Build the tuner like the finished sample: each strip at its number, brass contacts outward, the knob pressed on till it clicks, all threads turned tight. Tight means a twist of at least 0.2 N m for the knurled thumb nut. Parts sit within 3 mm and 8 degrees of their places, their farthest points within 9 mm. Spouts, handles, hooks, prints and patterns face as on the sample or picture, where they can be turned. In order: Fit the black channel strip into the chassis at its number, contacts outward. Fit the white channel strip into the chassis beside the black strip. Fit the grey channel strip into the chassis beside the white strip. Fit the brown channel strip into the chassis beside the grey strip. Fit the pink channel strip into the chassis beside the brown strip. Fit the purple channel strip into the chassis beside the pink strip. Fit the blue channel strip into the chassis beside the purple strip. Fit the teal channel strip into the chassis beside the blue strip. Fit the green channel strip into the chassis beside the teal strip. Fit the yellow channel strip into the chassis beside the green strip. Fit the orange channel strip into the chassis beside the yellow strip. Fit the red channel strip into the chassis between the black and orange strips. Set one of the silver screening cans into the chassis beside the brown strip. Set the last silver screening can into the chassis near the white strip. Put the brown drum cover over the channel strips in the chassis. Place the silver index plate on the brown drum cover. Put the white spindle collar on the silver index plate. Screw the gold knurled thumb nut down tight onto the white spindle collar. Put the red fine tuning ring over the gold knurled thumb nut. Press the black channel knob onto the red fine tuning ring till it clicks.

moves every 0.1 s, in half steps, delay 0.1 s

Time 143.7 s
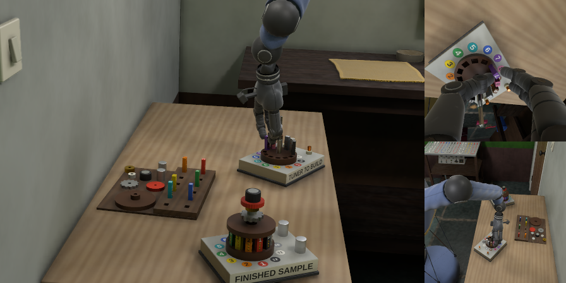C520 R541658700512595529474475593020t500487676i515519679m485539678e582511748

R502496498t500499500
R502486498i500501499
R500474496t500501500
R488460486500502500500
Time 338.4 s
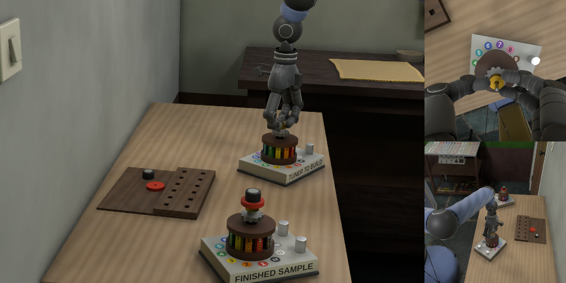C520 R547651693500600500554499584016t500480658i515519660m485518660e595526783

R498498502500594500500
R498498504500596500500
R500498504500596502500e500518512
R500498504502594502500
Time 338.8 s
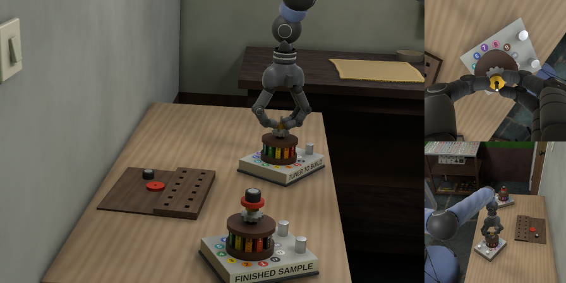C520 R546651694501600500598499520016t500480658i515519660m485518660e595529784

R502498504500596500500e500516510
R502498504500596500500
R502498504500594500500
R504498504500594500500e502516510
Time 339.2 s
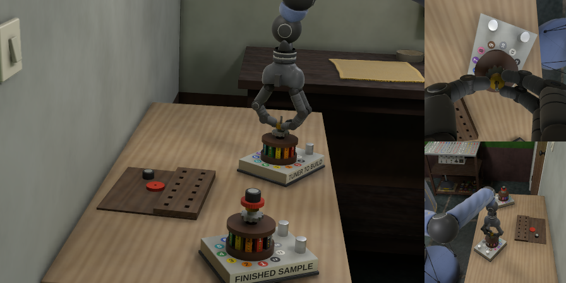C520 R546651694500600501587500450016t500480658i515520660m485518660e595531785

R504498504500594500500
R504498504502596500500e500514508
R506498504502596500500
R506498502500594500500e502512510
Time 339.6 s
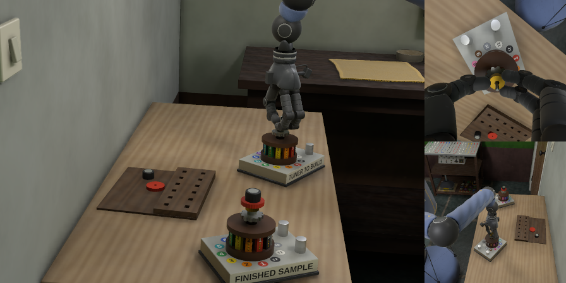C520 R547651694501600500541500409016t500481658i515520660m485518660e595534787

R506498502500596500500
R506498500502596500500i500491496m500493497
R506498500502596500500e498516506
R506498500502596500500
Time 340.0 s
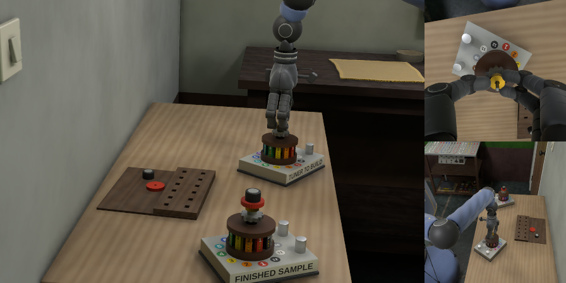C520 R547651695501600500470500405016t500481658i515520660m485519660e594537788

R506498498500594500500e498514504
R504498498500594500500
R504498498502586500500e502484496
R504498498502576500500e508456486
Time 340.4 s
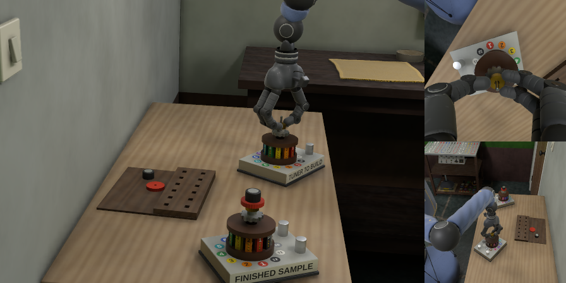C520 R548651694500600500415500448016t500481658i515520660m485518660e594539789

R504498498500550500500
R504498498500520500500
hold
hold
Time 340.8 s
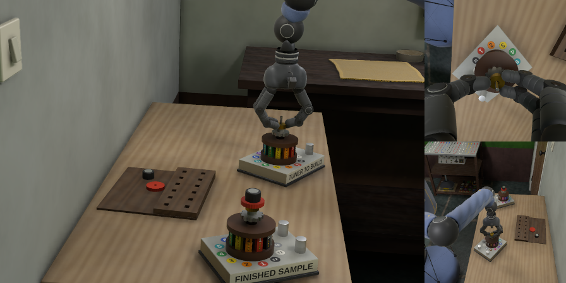C520 R548651694500600500400500493016t500481658i515520660m485518660e595533787

Rt500504499i500494498m500495498
Rt500501500i500499500m500499500
Rt500499500i500501500m500501500
Rt500498500i500503500m500503500
Rt500497500
hold
Rm500501500
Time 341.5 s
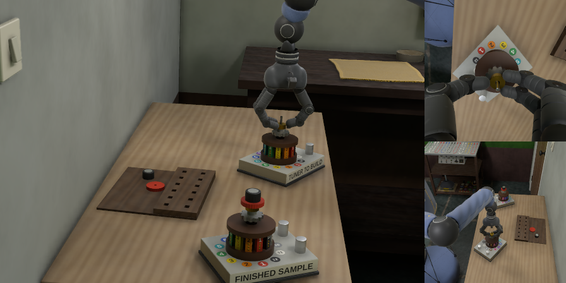C520 R548651694500600501400500493020t500479658i515522660m485521660e595533786

hold
R502496498500492500500i500499500m500501500e504496502
R502496500500466500500e504494500
R500496500500440500500
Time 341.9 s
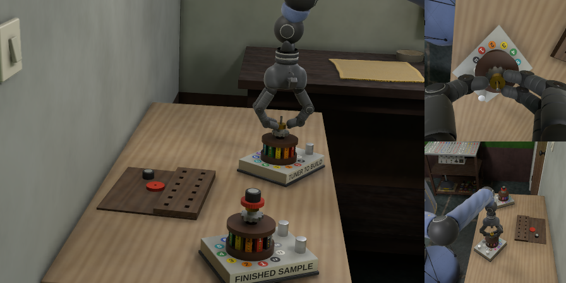C520 R548651694501600501401501487023t500477658i515523661m485522661e595533786

R500498500500422500500e504494502
R500498500500412500500
R502496500500408500500e504490498
R500496500500408500500
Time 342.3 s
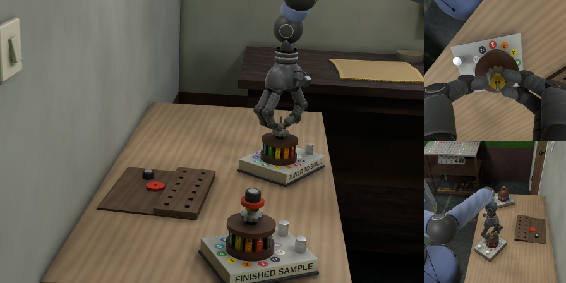C520 R548651695501600501426501433023t500477659i515522661m485522661e595531786

R500496500500408500500e504492498
R500498498500406500500i500500499
R500498498500408500500e502490496
R500498498500416500500
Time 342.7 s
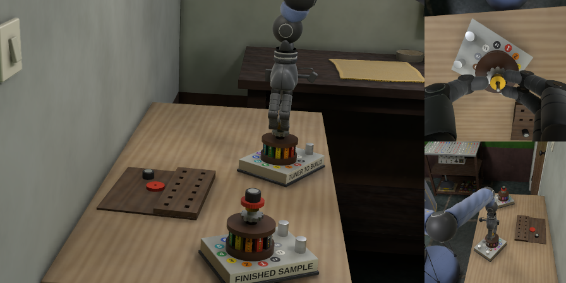C520 R547651695501600501479501402023t500477659i515522661m485522661e596528785

R500496498500434502500
R500496498500464502500m500500499
hold
R502498498
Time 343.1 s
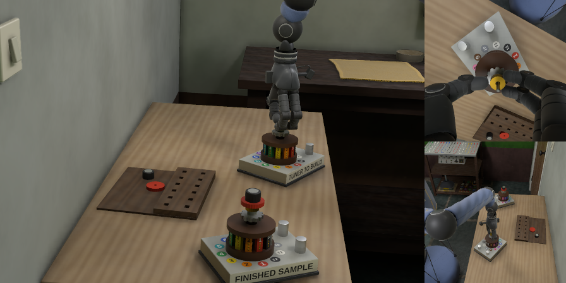C520 R547651695500600501527501404023t500477659i515522660m485522660e596526784

hold
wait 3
R502496496
hold
hold
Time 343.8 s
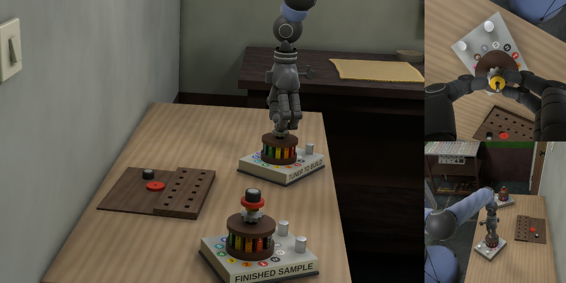C520 R547651695500600501527501404023t500477659i515522660m485522660e596526784

Rt500501500
Rt500505500i500495500m500495500
hold
Rt500504500
Rt500502498i500498499m500497499
Rt500510493i500492495m500491495
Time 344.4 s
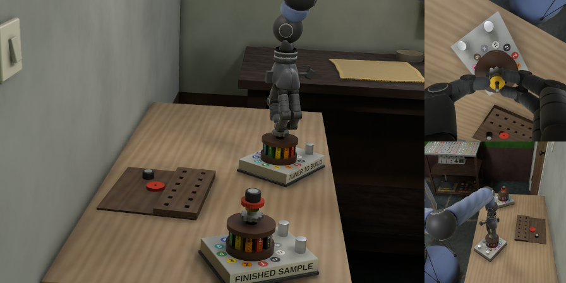C520 R547651695500600501527501404017t500480659i515520660m485520660e596526784

Rt500517489i500486492m500486492
R502498500500510500500t500518489i500485492m500484491e500502500
R502496500500526500500t500518489i500483491m500483491e500502502
R504496500500544500500
R504498498500558500500
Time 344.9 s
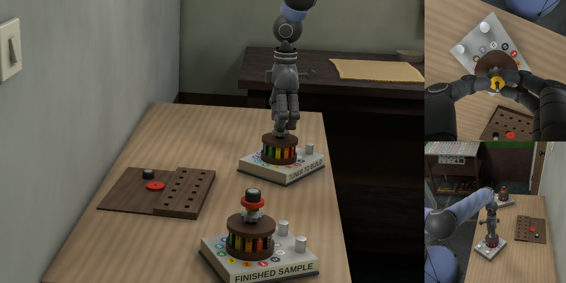C520 R547651695500600500514500401016t500482658i515519660m485520660e596526784

R504498498502558500500e498508502
R504498498502548500500
R502498498502532500500
R502498500
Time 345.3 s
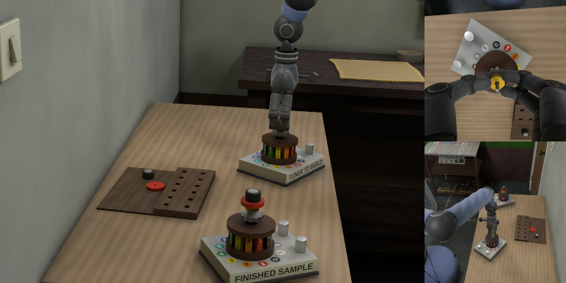C520 R547651695500600500476500403016t500482658i515519660m485520660e596528785

hold
hold
R502498500500518500500
R502498500500536500500
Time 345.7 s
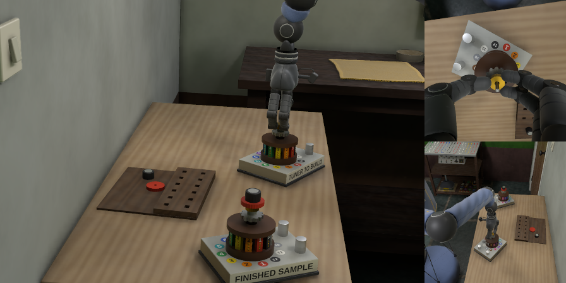C520 R547651695500600500473500404016t500482658i515519660m485520660e596528785

R504498498502550500500e496506500
R504498498502560500500
R502498498502554500500
R502498500500542500500e498506502
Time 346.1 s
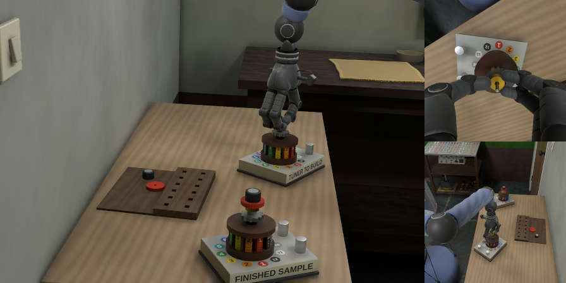C520 R548651694500600500437500422015t500482658i515519660m485520660e596530785

R502498500500526500500t500518490m500481490
hold
hold
R502498500502524498500
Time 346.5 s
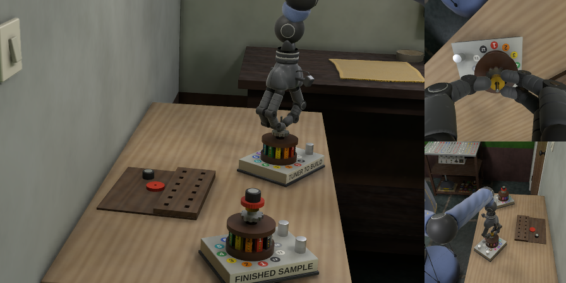C520 R548651694500600500427500432015t500482658i515518660m485520660e596530786

R502498500502548498500
R502498500500556500500
R502498500500554500500e500508504
R502498502502536500500
